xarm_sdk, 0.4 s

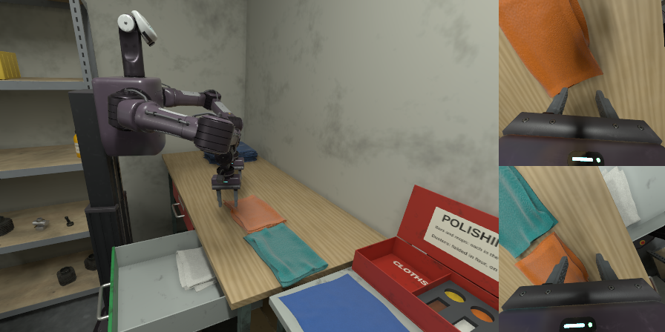R 388 -117 934, 7 -2 -100, -97 21 -7, 53. L 433 96 933, 7 -1 -100, -98 21 -7, 53. Base. Camera 303 -1054 1441, 17 92 -34, 99 -17 3
right.set_servo_cartesian([388.0, -117.2, 933.8, -176.0, -0.3, -102.2])
right.set_gripper_position(412)
left.set_servo_cartesian([432.6, 96.0, 932.8, -176.2, 0.2, -102.1])
left.set_gripper_position(413)
base.move(0.0, 0.0, 0.0)

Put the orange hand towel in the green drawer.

right.set_servo_cartesian([389.0, -114.9, 934.5, -176.0, -0.2, -103.2])
right.set_gripper_position(435)
left.set_servo_cartesian([438.6, 95.2, 932.7, -176.2, 0.2, -103.1])
left.set_gripper_position(436)
base.move(0.0, 0.1, 0.0)
